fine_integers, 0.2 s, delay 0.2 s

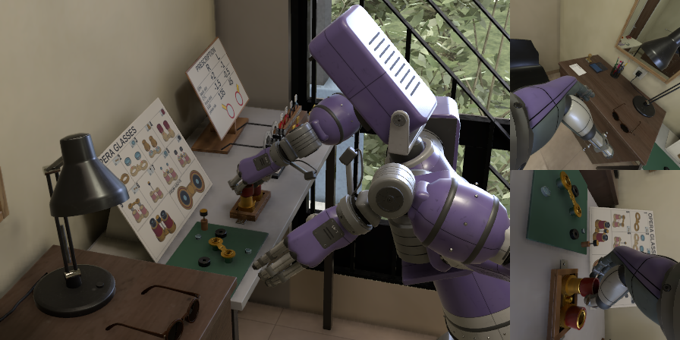R 479 -357 83, 37 -54 -76, 82 57 0, 33, tips 15 22 124, 24 69 125, 7 69 126, -10 42 56. L 296 363 382, 48 -57 -67, -62 -76 20, 96, tips 15 12 123, 21 -106 124, 4 -106 125, -13 -107 122. Base. Camera 162 1536 1169, 14 -87 -48, -99 -14 -2
47947,-35744,8301,11563,21954,-4275,3254,1530,2152,12445,2368,6926,12550,668,6886,12556,-1028,4234,5647,29631,36309,38232,24116,-7427,9448,9600,1501,1196,12309,2111,-10564,12424,396,-10617,12531,-1256,-10691,12154,0,0,0

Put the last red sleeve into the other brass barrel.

47995,-35661,7416,11560,21959,-4275,1802,1600,3330,12243,2303,6425,12454,645,6213,12359,-1026,4237,5639,29627,36309,38234,24115,-7426,9449,9600,1500,1196,12309,2111,-10563,12425,396,-10617,12531,-1257,-10692,12154,-3,0,-1
